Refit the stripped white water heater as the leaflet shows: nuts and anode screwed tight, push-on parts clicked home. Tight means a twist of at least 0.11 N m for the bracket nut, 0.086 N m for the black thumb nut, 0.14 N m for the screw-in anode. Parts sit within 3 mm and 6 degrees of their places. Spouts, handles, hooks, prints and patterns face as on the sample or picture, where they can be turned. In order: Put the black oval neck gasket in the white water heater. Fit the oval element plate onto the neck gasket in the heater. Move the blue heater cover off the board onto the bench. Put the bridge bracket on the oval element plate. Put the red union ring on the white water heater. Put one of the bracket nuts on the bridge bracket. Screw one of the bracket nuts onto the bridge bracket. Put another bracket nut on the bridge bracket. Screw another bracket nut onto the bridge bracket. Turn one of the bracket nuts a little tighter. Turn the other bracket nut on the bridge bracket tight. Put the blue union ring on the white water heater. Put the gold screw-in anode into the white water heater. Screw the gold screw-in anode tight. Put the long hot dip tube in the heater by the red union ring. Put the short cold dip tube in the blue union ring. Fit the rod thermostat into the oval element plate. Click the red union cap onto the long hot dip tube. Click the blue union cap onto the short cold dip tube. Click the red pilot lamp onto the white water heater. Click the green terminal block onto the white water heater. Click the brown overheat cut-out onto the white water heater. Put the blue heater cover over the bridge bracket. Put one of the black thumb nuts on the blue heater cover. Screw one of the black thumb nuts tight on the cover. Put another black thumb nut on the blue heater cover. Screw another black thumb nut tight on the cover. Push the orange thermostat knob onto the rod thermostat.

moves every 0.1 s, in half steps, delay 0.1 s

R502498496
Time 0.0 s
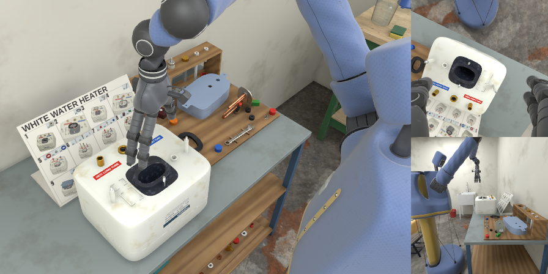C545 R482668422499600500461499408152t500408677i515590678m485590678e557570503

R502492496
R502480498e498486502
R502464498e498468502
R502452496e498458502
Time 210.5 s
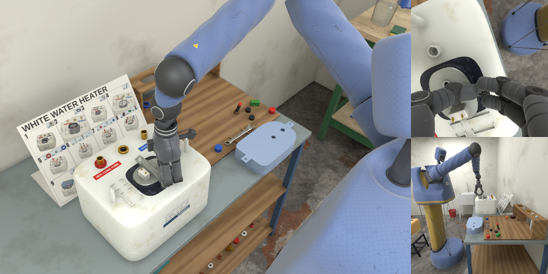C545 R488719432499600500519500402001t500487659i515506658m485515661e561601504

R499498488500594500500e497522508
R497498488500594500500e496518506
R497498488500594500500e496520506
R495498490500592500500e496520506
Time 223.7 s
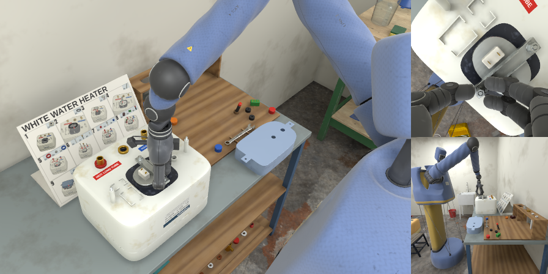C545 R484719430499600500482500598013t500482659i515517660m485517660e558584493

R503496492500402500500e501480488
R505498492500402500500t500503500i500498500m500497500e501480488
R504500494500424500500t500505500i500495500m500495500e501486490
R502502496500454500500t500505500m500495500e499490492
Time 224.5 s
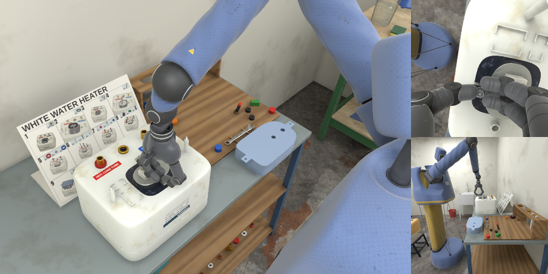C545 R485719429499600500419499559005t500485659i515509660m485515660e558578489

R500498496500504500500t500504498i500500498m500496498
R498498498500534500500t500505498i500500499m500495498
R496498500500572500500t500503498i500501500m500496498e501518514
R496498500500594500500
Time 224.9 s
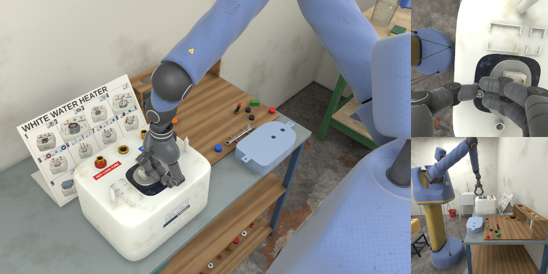C545 R485719430499600500431500572004t500486659i515509659m485515661e558579490

R496498500500598500500t500504498i500499500m500495498
R498498502500598500500t500504498
R500498502500598500500t500505498i500498499m500493497e503524518
R500498502500600500500t500505497
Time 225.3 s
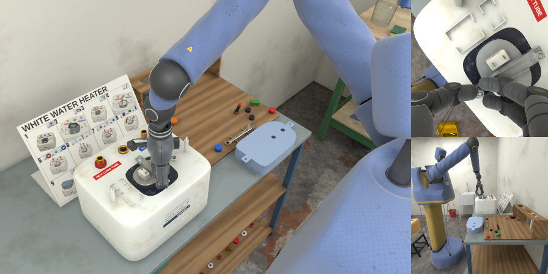C545 R484719431499600500506500600003t500486658i515508659m485516661e559585494

R502498502500600500500i500499499m500492496
R504498502500598500500t500505497
R504498502502598500500i500499500m500491496e503522516
R502498502502598500500
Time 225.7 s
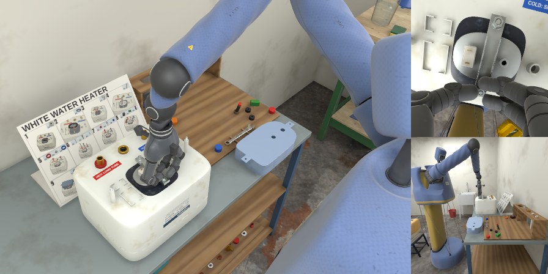C545 R485719432499600500565501576002t500487658i515507658m485515661e559590497

R504498500500598500500
R504498500500598500500e505524516
R504498498500596500500
R506498496500594500500
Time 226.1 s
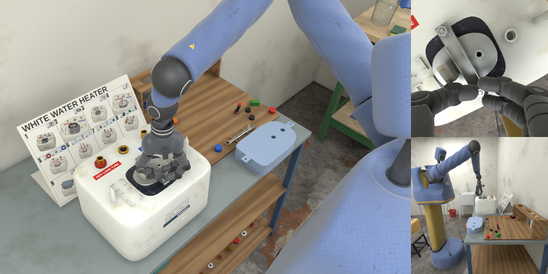C545 R486719433499600500600501504001t500487658i515507658m485515661e560595501

R506498496500594500500e505520514
R506498496500594500500
R506498494500594500500
R505498492500594500500e501522510
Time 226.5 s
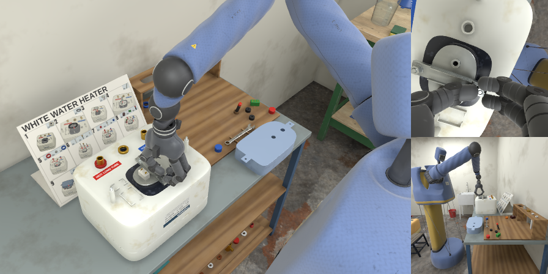C545 R487719432499600500579501438002t500487659i515507658m485515661e561599504

R503498492500594500500e498518506
R503498490500594500500e499520508
R503498490500596500500e499520508
R501498490500594500500e497522508
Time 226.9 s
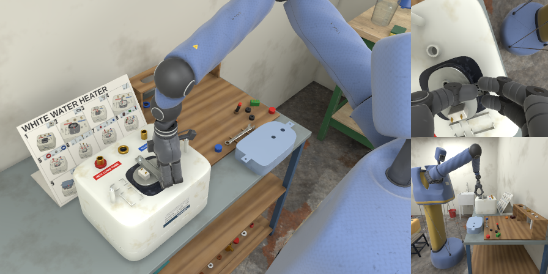C545 R488719432499600500528501404002t500486659i515507658m485514661e561602504

R501498490500594500500e497524508
R499498490498594500500e498522506
R499498490498594500500t500507497i500499500e498516504
R497498488500592500500e497482492
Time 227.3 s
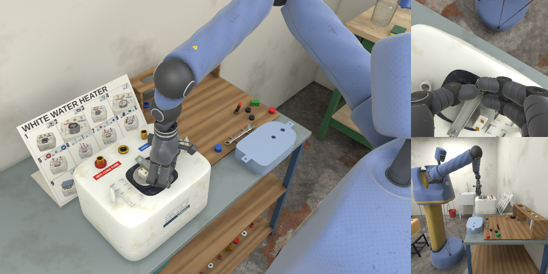C545 R488719431499600500459500409002t500486659i515507658m485514661e560606505

R497498488500588500500e497478490
R497498490500588500500t500507496e498500498
R495500490500592500500e496518506
R493500492500594500500e494522506
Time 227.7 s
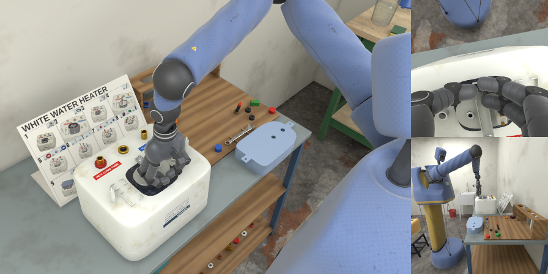C545 R487719430499600500411500455001t500486660i515506658m485514661e559603504

R493498492500596500500e497522508
R494498494500596502500e499522508
R494498494500580502500t500503498m500497498e500508504
R496498494500552500500t500499500m500499500e498518506
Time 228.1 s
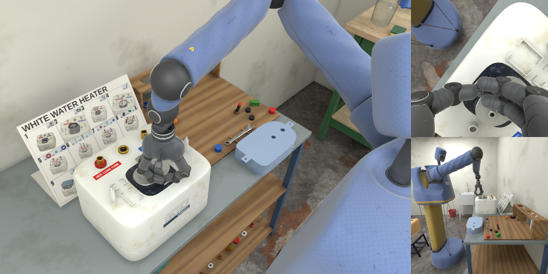C545 R486719429499600500404499529001t500486659i515506658m485514661e557607505

R496498494500530500500t500498500i500502500m500502500e497560520
R498500498500514500500t500496500i500504500m500503500
R500500500t500495500i500505500m500505500
Ri500508501m500503500
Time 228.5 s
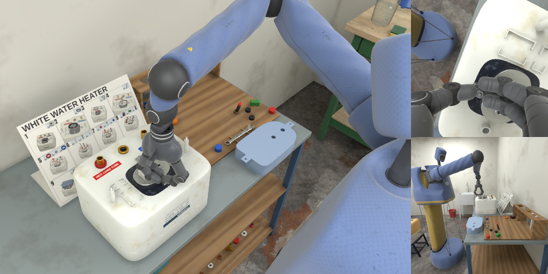C545 R485719429499600500409499542006t500484659i515508658m485516661e556615507

R500498496500500500500m500500499
R500498496500492500500t500500499i500505501m500499499
R502496496500456500500i500503501
R506494496500422500500i500502501
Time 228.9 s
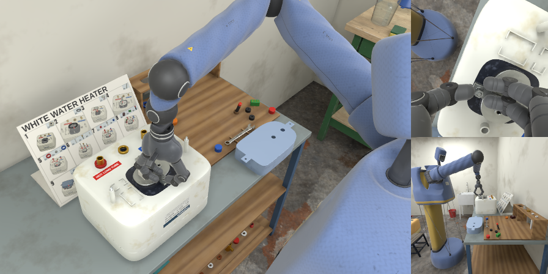C545 R485719429499600500407499536013t500481659i515515659m485518660e556614507

R508496497502408500500
R506498498502406500500
R504498498500404500500e508486499
R504498500500404500500
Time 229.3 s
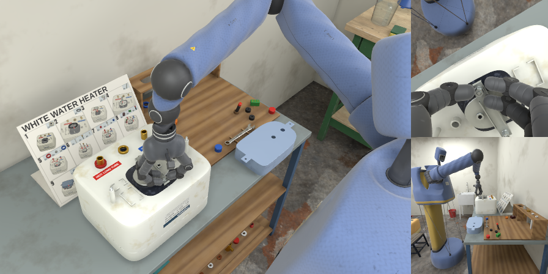C545 R487719429499600500405499469013t500481658i515517660m485517660e557612506

R506496502500406500500
R504498502500406498500e508486499
R502498502502404500500
R500498502502404500500
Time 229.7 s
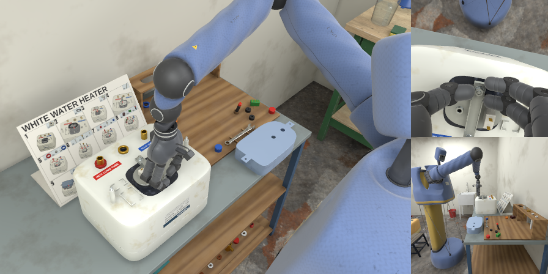C545 R488719430499600500457500410013t500481658i515517660m485517660e559607506

R500498502500406500500e508486499
R500498502500406500500
R500498502500406500500
R498498502502406500500e506486498
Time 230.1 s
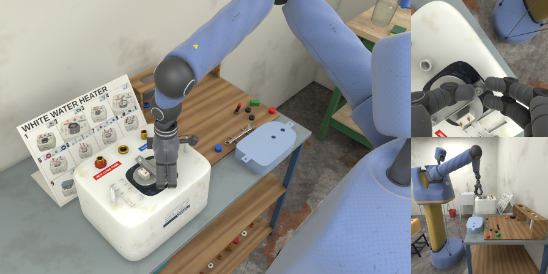C545 R488719431499600500525500403013t500481658i515517660m485517660e560604505

R496498502502404500500
R496496500500404500500
R496498500500406500500e506482496
R496498500500406500500
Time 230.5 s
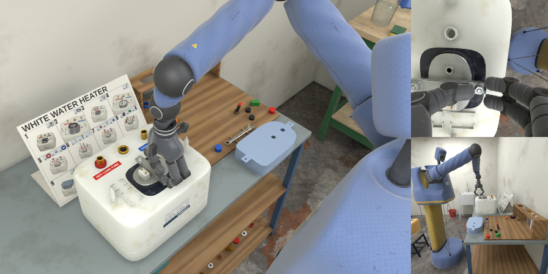C545 R487719432499600500577500437013t500481658i515517660m485517660e561602504

R494496498502404500500
R494498498502404500500
R494498496500406500500e499482490
R494498496500406500500
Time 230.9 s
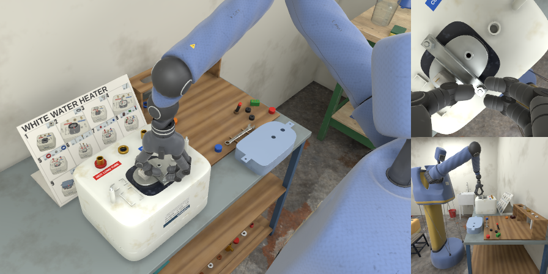C545 R486719432499600500600501503013t500481658i515517660m485517660e560597502

R494496494500406500500
R495498492500404500500e497484490
R495498492500402500500e499478488
R497498492500402500500e499478488
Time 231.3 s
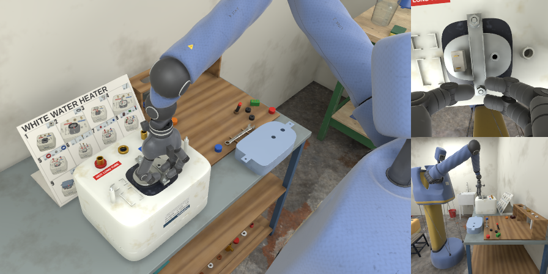C545 R485719432499600500567500574013t500481658i515517660m485517660e559591498

R497498492500402500500e499482488
R497498492500402500500e499482488
R499498492500402500500e499480488
R501498492500400500500e499480488
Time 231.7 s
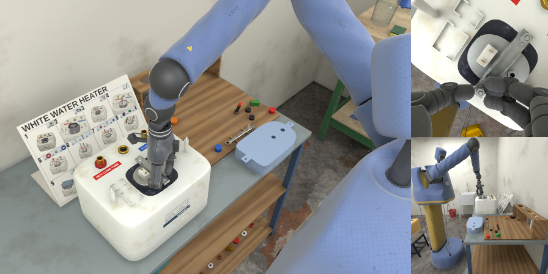C545 R484719431499600500500500600013t500481658i515517660m485517660e558586495

R501498490500400500500e499480488
R503498492500400500500e501480486
R504498494500404500500t500503500i500497500m500496500e503480488
R504500494500428500500t500505500i500496500m500495500
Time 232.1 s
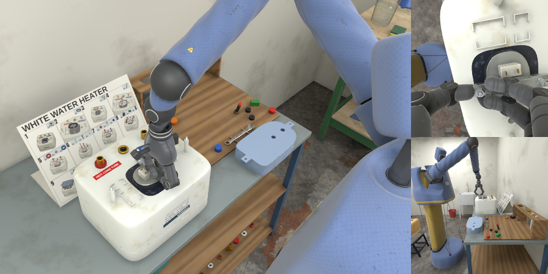C545 R485719430499600500439500579013t500481658i515517660m485517660e558582492

R504500496500458500500i500495500m500495500e499484488
R502502496500482500500t500504500i500495500m500495500
R500500496t500503500i500495500m500495500
Rt500503500i500495500m500500501
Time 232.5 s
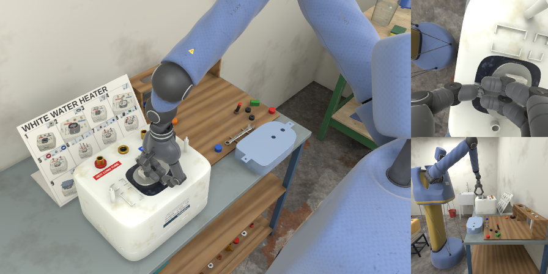C545 R485719429499600500419499559001t500487658i515510660m485512660e558578489

Rt500504500m500501500
R502500496500506500500t500501500i500501500m500499500
R500500498500538500500t500500499i500500499m500497499
R496500500500576500500t500502498i500498499m500494498e499520514
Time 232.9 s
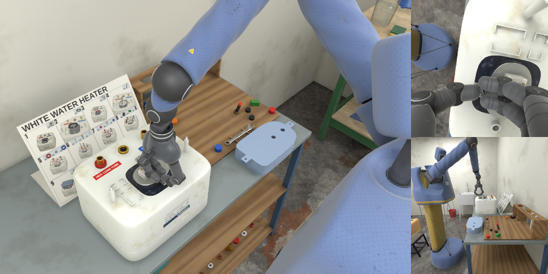C545 R485719429499600500422499562000t500489659i515508660m485512660e558578489

R496500500500594500500t500504497i500496498m500494497
R498500500500600500500
R500500500500600500500i500497499m500493498
R502500500500600500500t500502499m500493497e503528520
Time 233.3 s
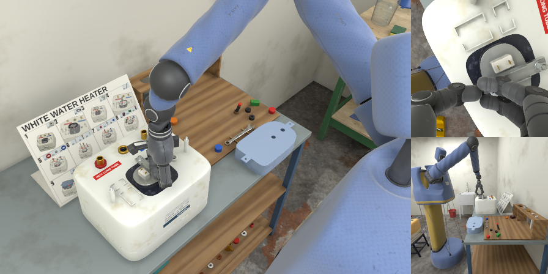C545 R484719431499600500488500599000t500492656i515506658m485511660e558584494

R502500500500600500500
R502500500500602500500
R500500498500602500500t500502499i500498499e501528518
R500498500500600502500
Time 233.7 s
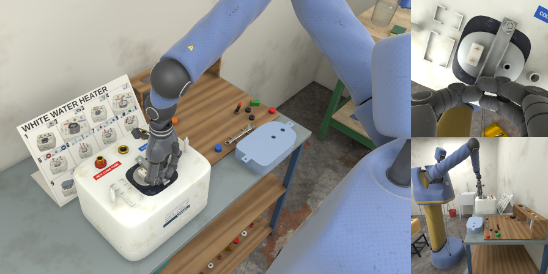C545 R485719432499600500551501586000t500492656i515505658m485509659e559588496

R502498502502600500500t500500501i500499500m500498500
R504498502500600500500t500498502i500500501m500501502e505526516
R504498500500596500500t500499501m500501501
R506498500500594500500i500499500m500499500
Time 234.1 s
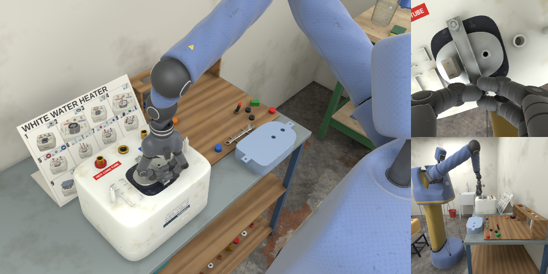C545 R485719432499600500598501520000t500491657i515506660m485507659e560594500

R506500498500594500500t500503499i500497499m500497499e503522514
R506500496500596500500t500504498i500496498m500496498
R506498496500596500500t500504498
R506498494500594500500t500504498e501522510
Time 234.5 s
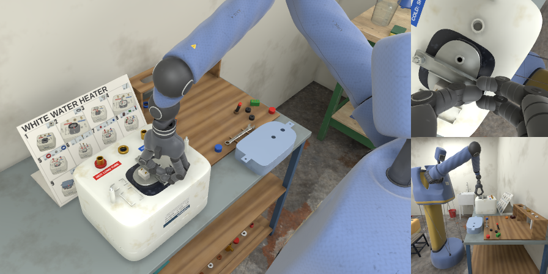C545 R487719432499600500591501459000t500492657i515505659m485505659e561597502

R506500494500594500500
R503498492500594500500t500503499m500498499
R503498492500594500500i500498499e498520506
R501500492500594498500e496516504
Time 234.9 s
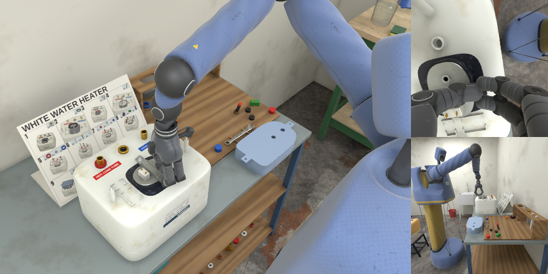C545 R487719432499600500543501410000t500493657i515505659m485505659e561602505

R501498492500596498500e496518506
R499498492500594500500e497522508
R499500492500592500500e496522506
R499500492500592500500e498498498
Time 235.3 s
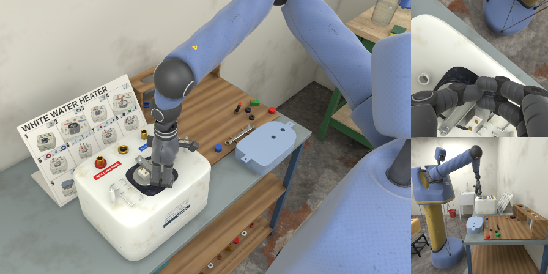C545 R488719431499600500475500403000t500493657i515505659m485505659e560605505

R497498492500590500500e499476490
R497498492500588500500e497488492
R495498492500588500500e498510502
R496500494500590500500e499520508
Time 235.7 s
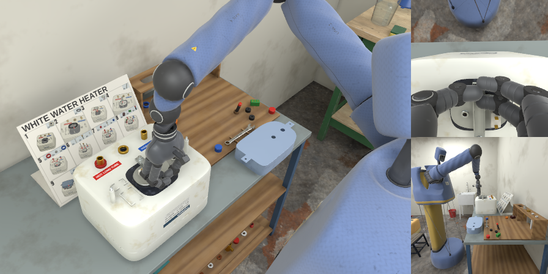C545 R487719429499600500420500440000t500493657i515505659m485505659e559603504

R494500494500594500500
R494500496500596500500
R494498496500596500500e499522508
R496498496500580502500t500501499i500500499m500499500e502502502
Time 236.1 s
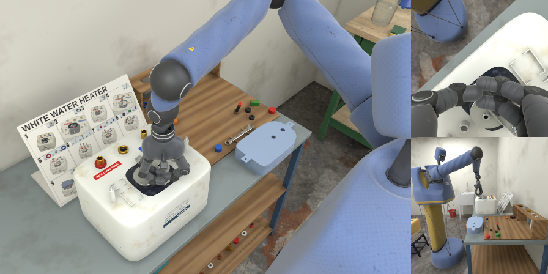C545 R486719429500600500400500507000t500493657i515505659m485505659e557607505

R498500496500552502500t500495501i500505500m500505501e500510504
R498498496500530500500t500490501i500510500m500510501e495560518
R498500498500514500500t500489501i500511501m500511501e497564520
Rt500493501
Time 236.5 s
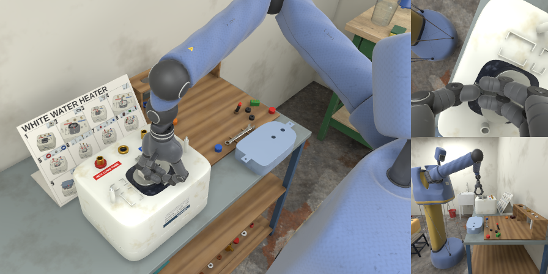C545 R485719429499600500409499541002t500486658i515511659m485511659e557612506

R500498498m500506502
hold
hold
hold
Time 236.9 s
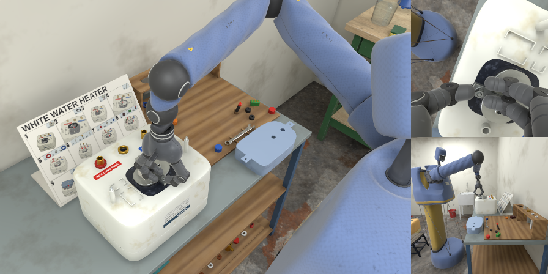C545 R485719429499600500409499542013t500482659i515517660m485517660e556615507

R502496498500460500500
R506494498500418500500
R508494497502404500500
R508496497502406500500e506484498
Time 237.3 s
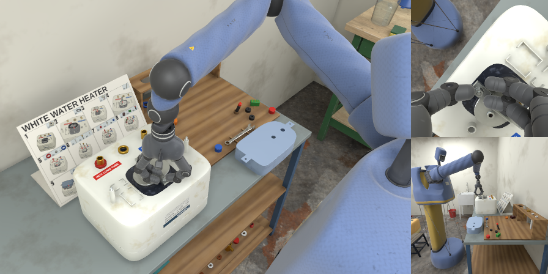C545 R486719429499600500400499504013t500482659i515517660m485517660e557614507

R506500498500406498500e506488500
R504504498500404498500
R504504502500404500500e510488501
R504500504500406500500
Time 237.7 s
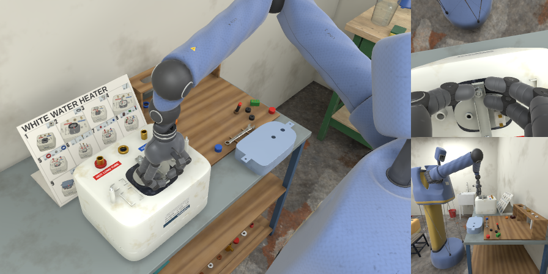C545 R487720429499600500422499438013t500482659i515517660m485517660e558611507

R504496502500406500500
R502498502502406500500
R500500502502430500500e506484498
R500502498500468500500t500502500i500499500m500499500e504480494
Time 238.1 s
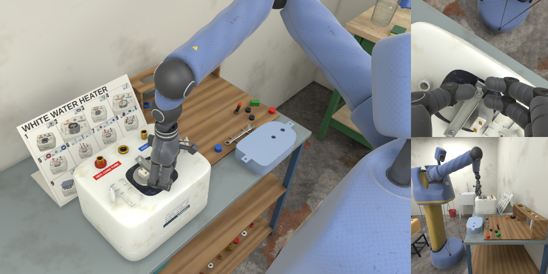C545 R488720431499600500479500402013t500482659i515517660m485517660e559608506

Rt500506500i500495500m500495500
Rt500506500
Rt500500499i500495500m500495500
Rt500499499i500495500m500498500
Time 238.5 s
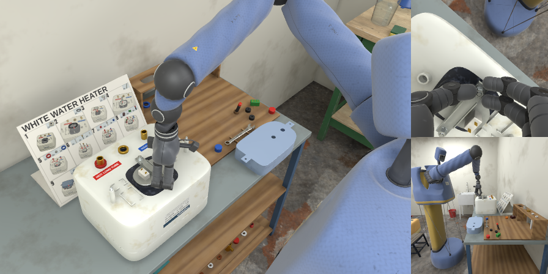C545 R488720431499600500486500401006t500485660i515513660m485514661e560605505

Ri500495500m500499499
Rt500501499i500500499m500499499
Rt500507497i500497497m500495497
Rt500509495i500496496m500492496
hold
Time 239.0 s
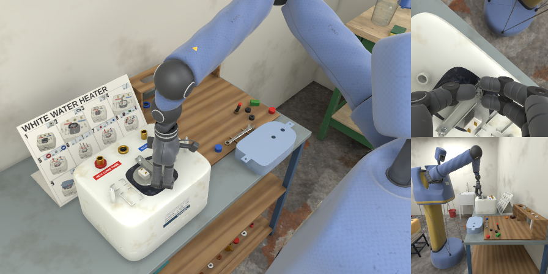C545 R488720431499600500486500401004t500484659i515508658m485513660e560605505

Rt500510494i500496498m500490495
hold
Rt500511493i500497499m500489494
Rt500514492i500496499m500487493
R500498496500510500500t500516490i500495498m500485492e501478490
